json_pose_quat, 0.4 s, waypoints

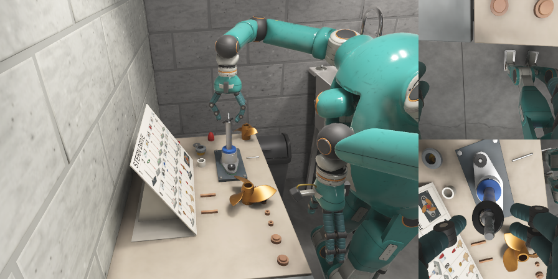R 443 -157 998, 1 1 -100, -97 24 -1, 47, tips 0 -33 145, 12 31 146, -12 31 146. L 276 307 907, 0 0 -100, 0 -100 0, 126, tips 0 75 145, 12 -74 147, -12 -74 147. Base. Camera 535 842 1453, -2 -88 -47, -100 5 -5
{"right": {"position": [0.443, -0.157, 0.998], "rotation": [0.009, -0.616, 0.788, 0.001], "gripper": 0.047, "thumb": [0.000, -0.033, 0.145], "index": [0.012, 0.031, 0.146], "middle": [-0.012, 0.031, 0.146]}, "left": {"position": [0.276, 0.307, 0.907], "rotation": [0.002, 1.000, 0.001, -0.001], "gripper": 0.126, "thumb": [0.000, 0.075, 0.145], "index": [0.012, -0.074, 0.147], "middle": [-0.012, -0.074, 0.147]}, "base": [0.000, 0.000, 0.000]}

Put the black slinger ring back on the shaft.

{"right": {"position": [0.446, -0.160, 0.992], "rotation": [0.019, -0.601, 0.771, 0.211], "index": [0.012, 0.032, 0.146]}}
